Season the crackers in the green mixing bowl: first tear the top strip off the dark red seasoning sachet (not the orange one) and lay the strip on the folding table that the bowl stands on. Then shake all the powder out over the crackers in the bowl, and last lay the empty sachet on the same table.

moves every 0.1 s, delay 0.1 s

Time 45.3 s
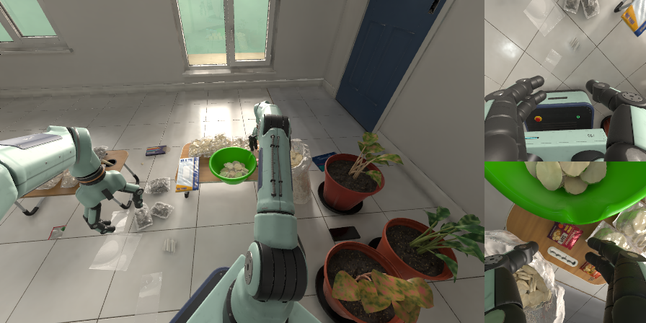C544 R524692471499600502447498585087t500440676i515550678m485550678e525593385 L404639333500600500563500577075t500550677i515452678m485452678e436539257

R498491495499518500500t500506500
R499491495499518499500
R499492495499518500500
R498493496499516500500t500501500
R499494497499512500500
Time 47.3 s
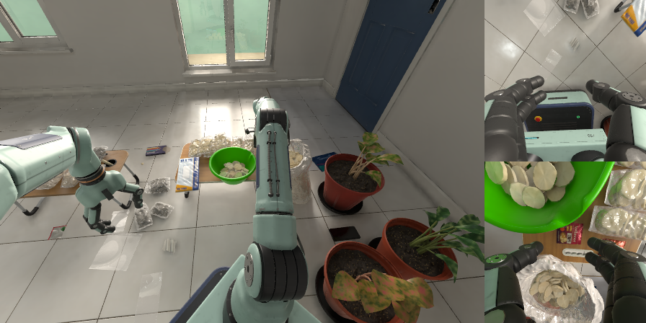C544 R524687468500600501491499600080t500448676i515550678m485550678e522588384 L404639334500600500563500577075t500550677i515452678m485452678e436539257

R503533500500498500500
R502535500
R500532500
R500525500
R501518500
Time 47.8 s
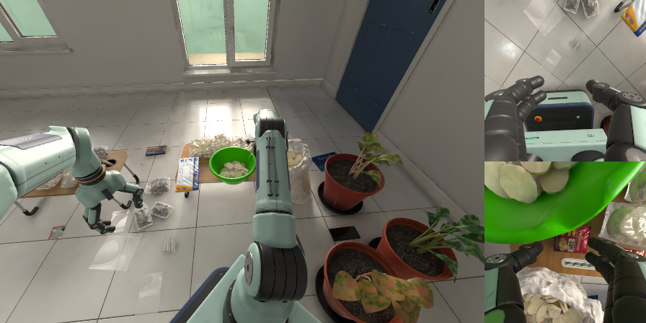C544 R525702467500600500488500599080t500448676i515550678m485550678e523598387 L404639333500600500563500577075t500550677i515452678m485452678e436539257

R500511500
R500507500
R500506500
R500506499
hold
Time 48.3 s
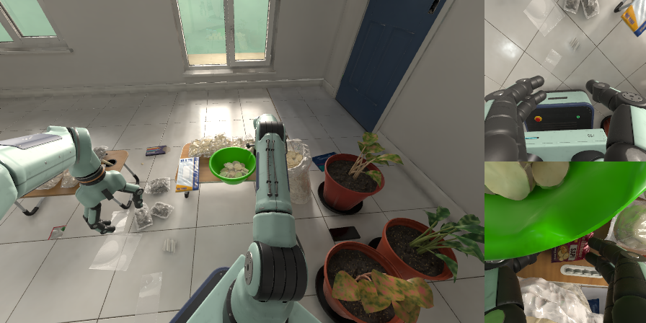C544 R525710468500600501488499599080t500448676i515551678m485550678e523601388 L404639334500600500563500577075t500550677i515452678m485452678e436539257

Ri500499500
hold
hold
hold
hold
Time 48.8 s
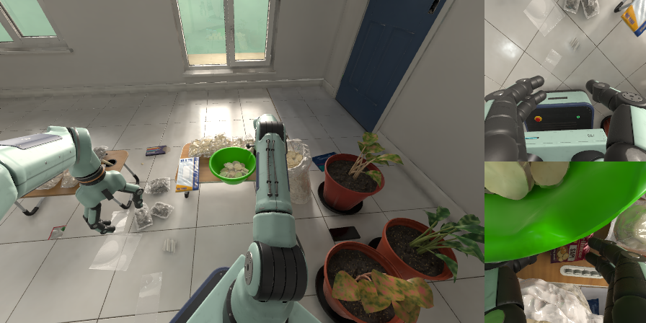C544 R525710468500600501488499599080t500448676i515551678m485550678e523601388 L404639334500600500563500577075t500550677i515452678m485452678e436539257

R499503500t500503500
R499503501t500506500i500496500m500496500
R499502502i500496500
R499503502t500505500i500495500m500495500
R500503502t500505500i500495500m500495500
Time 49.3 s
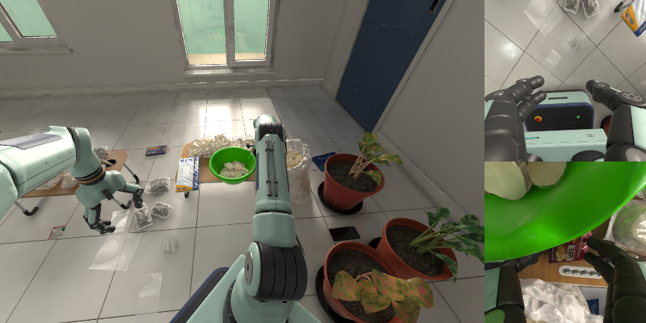C544 R525710469500600501488499599073t500452676i515548678m485547678e523603388 L404639334500600500563500577075t500550677i515452678m485452678e436539257

R500503502t500505500m500495500
R500503502t500505500i500496500m500495500
R499503502t500505500i500496500m500495500
R499503502i500496500
R499503502t500505499i500496500m500496500
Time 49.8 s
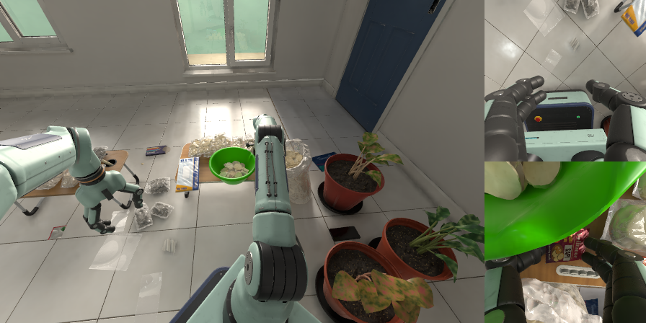C544 R524710470500600500488500599063t500457676i515542678m485542678e522605388 L404639334500600500563500577075t500550677i515452678m485452678e436539257

R500502502
Rt500505499i500496500m500496500
R500501501t500504500
R499500501i500496500m500497500
R499499501t500503500m500496500
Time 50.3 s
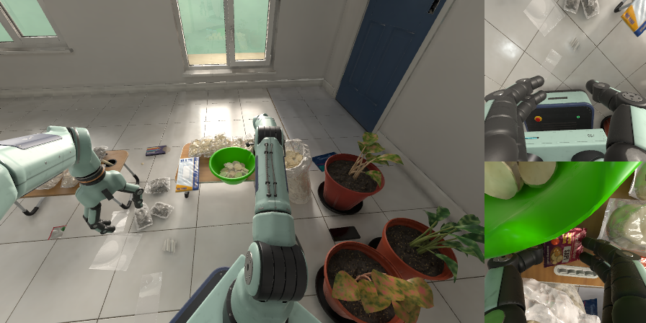C544 R524710471500600501488499599054t500462676i515539677m485538677e522607389 L404639333500600500563500577075t500550677i515452678m485452678e436539257

R499499502t500504500i500496500
R500499502t500505500i500495500m500496500
R500499502t500506499i500495499m500495499
R500498502t500503500i500496500m500496500
R500498502t500503500i500496500m500496500
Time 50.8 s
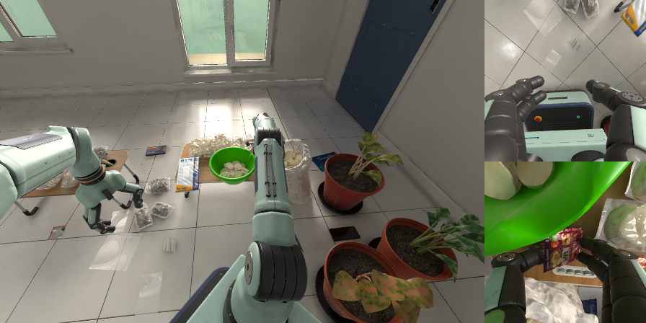C544 R524710472500600500488500599044t500467675i515534677m485533677e522609389 L404639333500600500563500577075t500550677i515452678m485452678e436539257

R500497502t500503500i500496500m500496500
R500497502t500499501i500501501m500500501
R500497502t500501501i500498501m500498501
R500497502t500505501i500495501m500495501
R500496501t500509500i500491500m500491500
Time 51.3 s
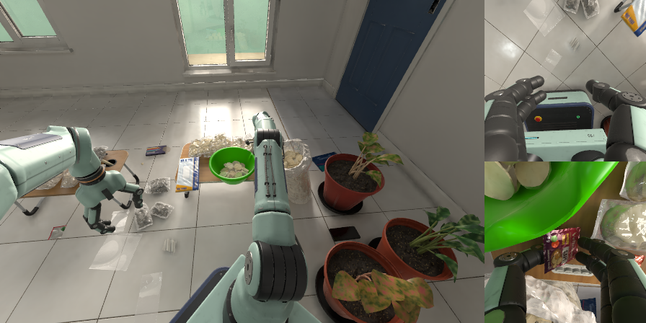C544 R524708473500600500488500599039t500469676i515531678m485530678e522610389 L404639333500600500563500577075t500550677i515452678m485452678e436539257

Rt500511500i500489500m500489500
R500498500t500505500i500494500m500494500
Rt500504500i500494500m500494500
Rt500503499i500497499m500497499
R500499499t500510496i500492497m500492497
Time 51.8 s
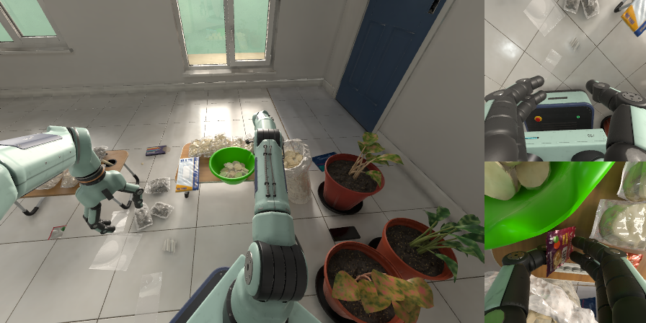C544 R524707474500600500488500599017t500480676i515520678m485519678e522610389 L404639333500600500563500577075t500550677i515452678m485452678e436539257

R500496497t500511496i500491497m500491497
R499492496t500506498i500495498m500495498
R499489498t500500501i500499500m500499500
R500489499t500499501
R500487500t500498501i500501501m500501501
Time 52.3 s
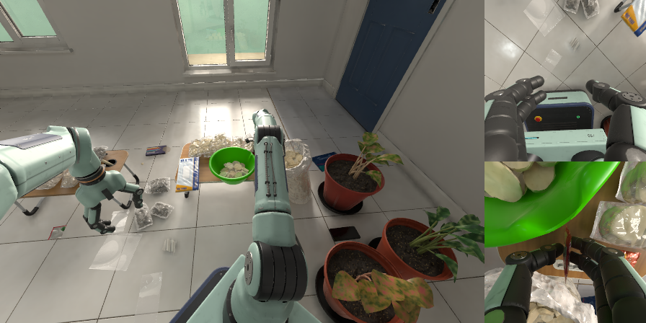C544 R524704473500600500488500599006t500486675i515514676m485514676e522606388 L404639333500600500563500577075t500550677i515452678m485452678e436539257

R500487500t500499501
R500489500t500499501i500501501m500501501
R500493499t500496501i500502501m500503501
Rt500496501i500502501
Rt500495501i500503501m500504501
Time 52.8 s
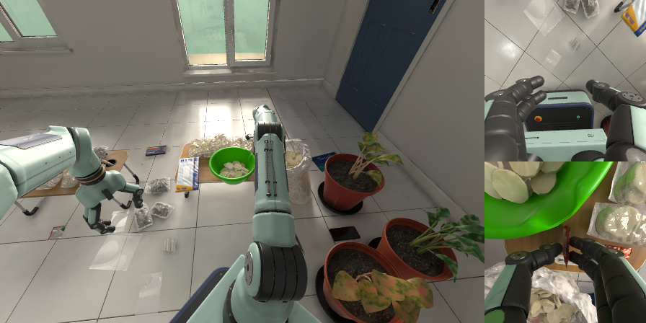C544 R524699472500600500488500599011t500483676i515516678m485516678e522602388 L404639333500600500563500577075t500550677i515452678m485452678e436539257

Ri500503500m500503500
Ri500502500m500502500
hold
hold
Rt500504500i500496500m500496500
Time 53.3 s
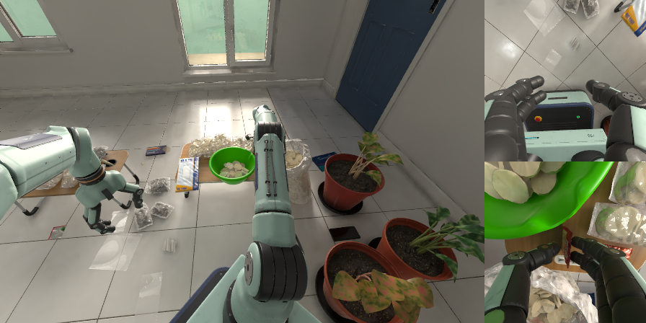C544 R524699472500600500488500599017t500479677i515519678m485519678e522602388 L404639333500600500563500577075t500550677i515452678m485452678e436539257

Rt500505500i500495500m500495500
Rt500505500i500495500m500495500
Rt500505500i500495500m500495500
Rt500505500i500495500m500495500
Rt500501500i500494500m500495500
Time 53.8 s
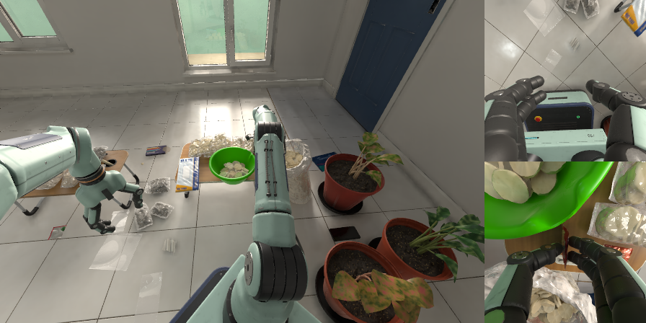C544 R524699472500600500488500599006t500485677i515513678m485514678e522602388 L404639333500600500563500577075t500550677i515452678m485452678e436539257

Rt500505498i500496498m500497498
R500500500t500512494i500492496m500492496
Rt500520491i500488494m500488494
Rt500519490i500487494m500486494
Rt500519491i500486494
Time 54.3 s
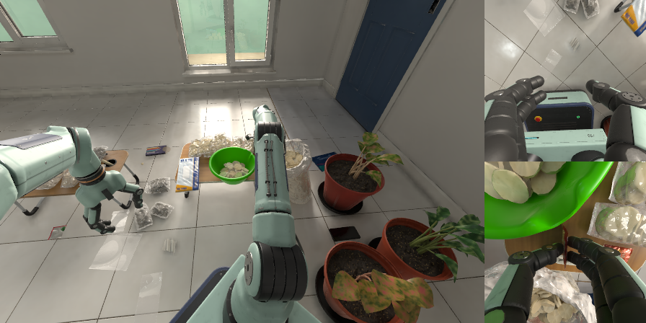C544 R524699472500600500488500599001t500488676i515511678m485511678e522602388 L404639333500600500563500577075t500550677i515452678m485452678e436539257

Rm500486494
hold
hold
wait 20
R500488500501500501500t500520490i500484493m500484493 Lt500498500i500502500m500502500
R500475500501499501500t500522489i500482492m500482492 Lt500494500i500506500m500506500
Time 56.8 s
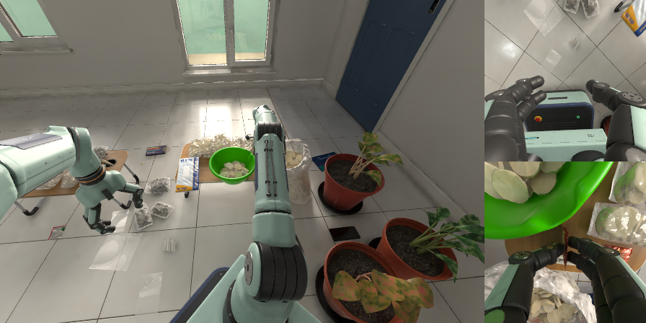C544 R524699472500600500488500599001t500488676i515511678m485511678e522602388 L404639333500600500563500577075t500550677i515452678m485452678e436539257

R501460500502499502500 Lt500491500i500509500m500509500
R501455499502499503500t500523488 Lt500489500i500511500m500511500
R500449498502498503500 Lt500489500i500511500m500511500
R498452496502497504500 Lt500489500i500512500m500512500
R497463490504496507500 Lt500489500i500512500m500512500
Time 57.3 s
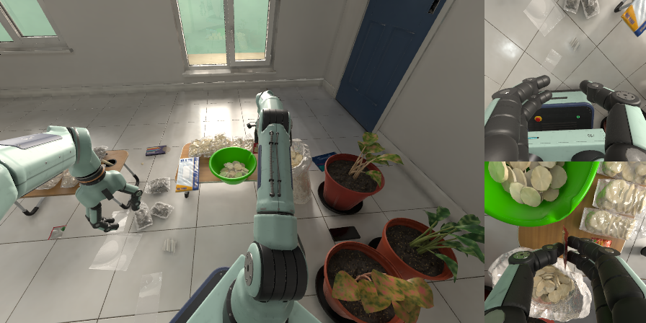C544 R524676472495600504486495599000t500488676i515511678m485511677e524588383 L404639333500600500563500577049t500536677i515465678m485465678e436539257

R496474483506495510500 Lt500488500i500512500m500512500
R495481479507495512500 Lt500497499i500502499m500502499
R494486476508494513500 Lt500489497i500508498m500508498
R493490474509493514500 Lt500498500i500503500m500503500
R492492473509493515500 Lt500496499i500503499m500503499
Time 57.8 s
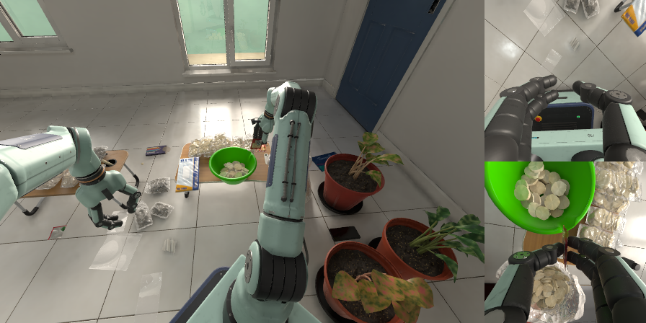C544 R521664462475596515478479595000t500488676i515511678m485511677e534566371 L404639333500600500563500577022t500522675i515478677m485478677e436539257

R492492473509493515500 Lt500489496i500509497m500509497
R493492473510492515500 Lt500501500i500499500m500499500
R493492473510492515500 Lt500495499i500504500m500504500
R493493473509493515500 Lt500506503i500496502m500496502
R493493474509493515500 L503499502t500499500i500501500m500501500
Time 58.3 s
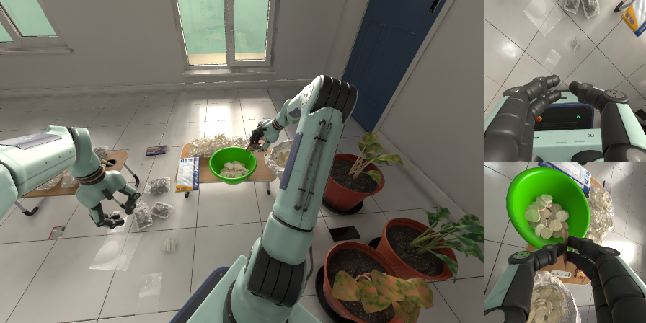C544 R516660449451583525475458587000t500488676i515511678m485511677e548555357 L404639333500600500563500577014t500518674i515481677m485481677e436539257

R493493475509492515500 L510496505501502499500t500505502i500497501m500497501
R493494476509492515500 L518494509502504498500
R493495476509492515500 L524492511502505497500i500498501m500498501
R494495477510492515500 L528491513502506496500
R494495477510493515500 L531490515503507496500
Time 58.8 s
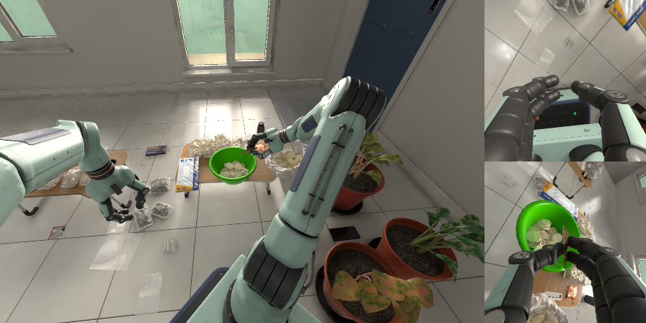C544 R511656434426560530478436574000t500488676i515511678m485511677e559553349 L412636338504600502568496574020t500522676i515480678m485480678e438539257

R493495478509493515500 L532490516503507496500
R493495479509492515500 L533490516502507496500
R493496479509492515500 L532490516502507496500
R494496479510492515500 L532490516503507496500
R494496479510492515500 L531489516503507496500
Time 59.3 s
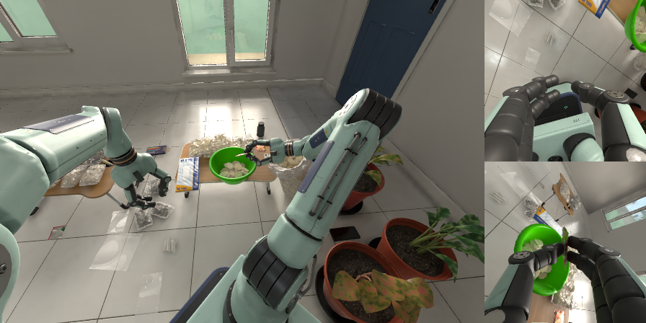C544 R507653422410533527488420558000t500488676i515511678m485511677e569559348 L430631346511599505576488564021t500522676i515479678m485479678e441540258

R494496480509492515500 L532489516503507495500
R493496480509492515500 L532490516503506495500
R493497481509492515500e527534502 L532490516503506496500
R493497481509493515500 L533490516503507496500
R493496481510493515500 L532489516503507496500
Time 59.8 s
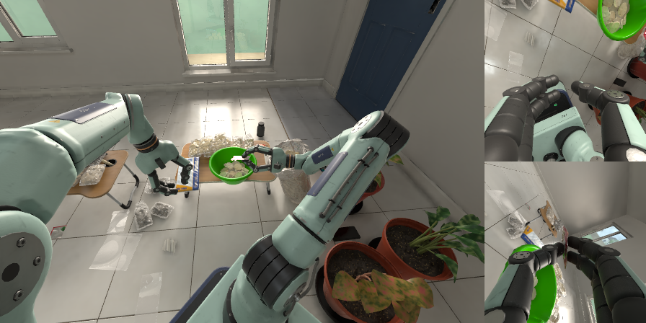C544 R504650412402507518502410544000t500488676i515511678m485511677e582573349 L446626354518598508582480554021t500522676i515479678m485479678e444542262

R493496481510492514500 L532490516503507495500
R493497481509492514500 L532489516503507495500
R492497481509492514500 L532490516502507496500
R492497482510492515500 L532490517503507496500
R493497482510492515500e517550499 L532490516503507495500
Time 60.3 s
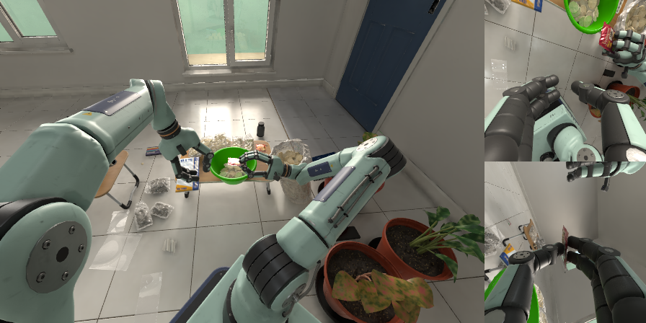C544 R500647402402478504522407530000t500488676i515511678m485511677e593592350 L463620363526596510586472542021t500522676i515479678m485479678e447547268

R493497481509493514500e517553495 L532490516503507495500
R493496481509493514500e513554495 L531490516503506496500
R492496481510492514500e508555497 L529491515503506496500
R493496484509493513500e505551496 L525492513502505496500
R494498488506495510500e501538498 L519494510502504497500
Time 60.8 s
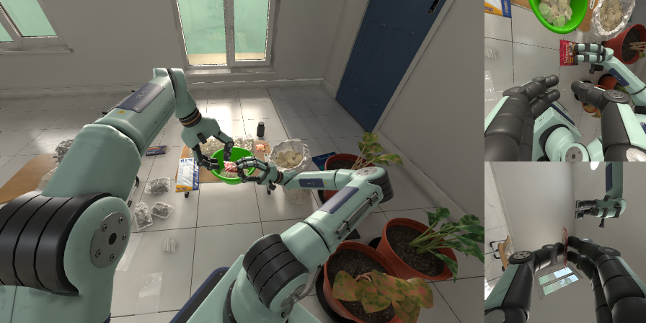C544 R496645391412454485543412518000t500488676i515511678m485511677e600620348 L480615372534593511589464529021t500522676i515479678m485479678e451555276

R496499492504497506500e500525498 L513496506501503498500
L506497503
hold
hold
hold
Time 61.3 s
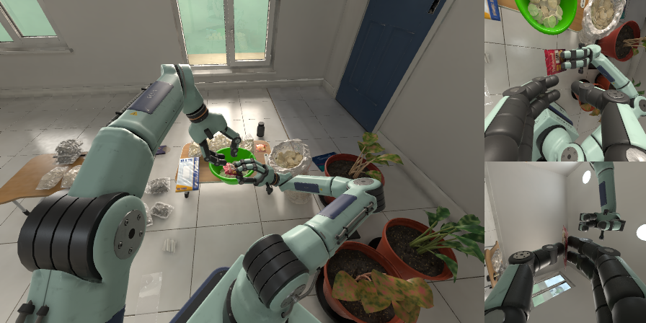C544 R495644387418447477551415514000t500488676i515511678m485511677e600631347 L486613375537592510589461525021t500522676i515479678m485479678e453560280

hold
hold
hold
hold
hold
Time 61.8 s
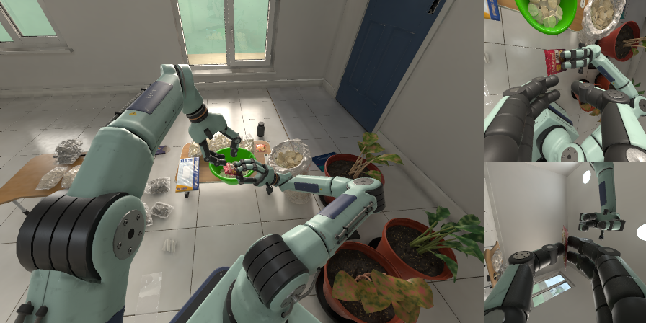C544 R495644387418447478551415514000t500488676i515511678m485511677e600631347 L486613375538592510589461525021t500522676i515479678m485479678e453559280

hold
hold
hold
L497504501502500496500
L493508502503500492500
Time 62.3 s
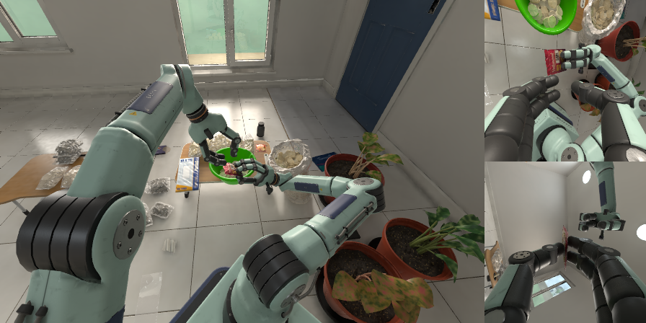C544 R495644387418447478551415514000t500488676i515511678m485511677e600631347 L486613375538592511588460525021t500522676i515479678m485479678e453559280

L488513504503500487500
L487516505504500484500
L485518506505500482500
L486516505505500482500
L485518505505500482500
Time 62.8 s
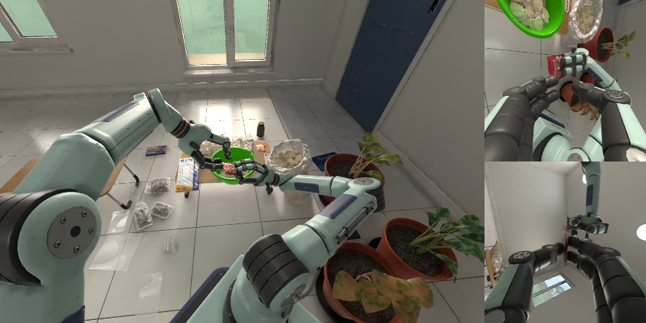C544 R495644387418447478551415514000t500488676i515511678m485511677e600631347 L481620378561578517575437521021t500522676i515479678m485479678e439557278

L486518506505500482500
L486519506504500482500
L487519506504500483500
L492519507505499484500
L499519507504499486500
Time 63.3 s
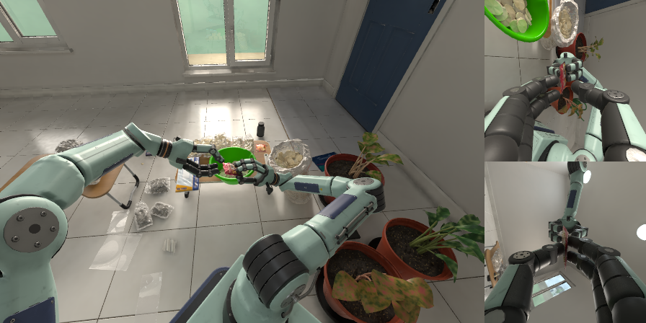C544 R495644387418447478551415514000t500488676i515511678m485511677e600631347 L474630381581554522552416514021t500522676i515479678m485479678e420566280

L507515506502500491500
L511510505501500496500
L512505503
L508504502
L504502501
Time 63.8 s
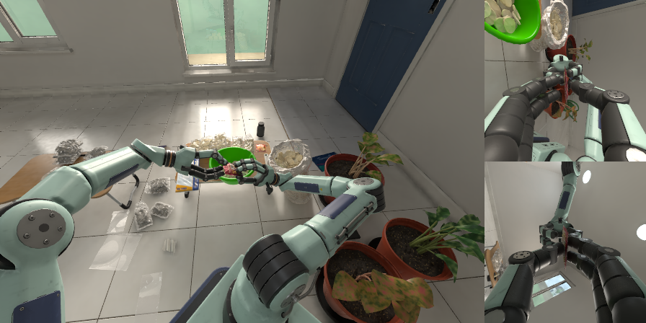C544 R495644387418447478551415514000t500488676i515511678m485511677e600631347 L478635384587543524542410512021t500522676i515479678m485479678e415574284

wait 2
Lt500498500i500502500m500502500
Lt500495500i500505500m500505500
hold
Lt500495500i500505500m500505500
Lt500495500i500505500m500505500
